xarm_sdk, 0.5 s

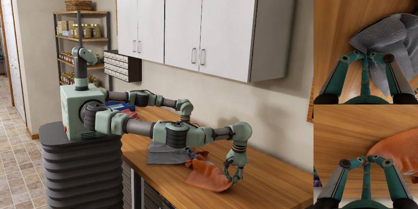R 587 -499 85, 1 10 -99, 14 98 10, 4, tips 0 -6 146, 9 7 146, -9 9 146. L 640 57 17, -9 -16 -98, -46 -87 19, 7, tips 0 11 147, 8 -5 147, -12 -9 147. Base. Camera -193 -1433 765, 38 88 -28, 92 -39 1
right.set_servo_cartesian([586.6, -498.7, 85.3, 174.1, -0.1, 171.8])
right.set_gripper_position(25)
right.move_thumb(0.0, -6.0, 145.9)
right.move_index(9.5, 7.0, 146.4)
right.move_middle(-8.5, 8.9, 145.6)
left.set_servo_cartesian([640.4, 57.4, 17.1, 169.1, 0.3, -27.7])
left.set_gripper_position(44)
left.move_thumb(0.0, 10.8, 146.8)
left.move_index(8.1, -5.5, 146.7)
left.move_middle(-11.5, -8.9, 146.8)
base.move(0.0, 0.0, 0.0)

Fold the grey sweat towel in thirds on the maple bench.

right.set_servo_cartesian([586.9, -498.7, 85.3, 174.1, 0.0, 171.8])
right.set_gripper_position(101)
right.move_thumb(0.0, 14.5, 132.4)
right.move_index(-16.6, -10.2, 125.8)
right.move_middle(14.4, -7.7, 126.6)
left.set_servo_cartesian([638.5, 63.6, 22.6, 166.2, -0.1, -25.7])
left.set_gripper_position(104)
left.move_thumb(0.0, -11.6, 133.0)
left.move_index(-18.1, 10.5, 125.6)
left.move_middle(15.3, 8.8, 126.5)
base.move(0.1, -0.2, 0.0)
